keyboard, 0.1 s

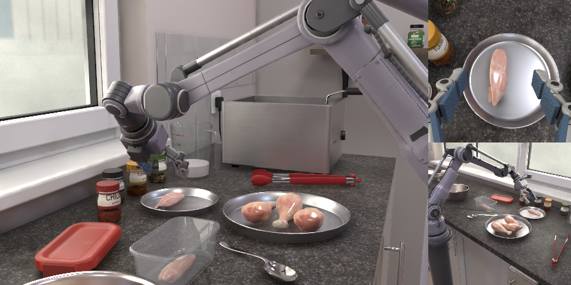R -106 238 952, 25 71 66, 94 0 -35, 80. Camera 328, 0 18 98, 100 0 0

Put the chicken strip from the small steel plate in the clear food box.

> d1 f9 w4
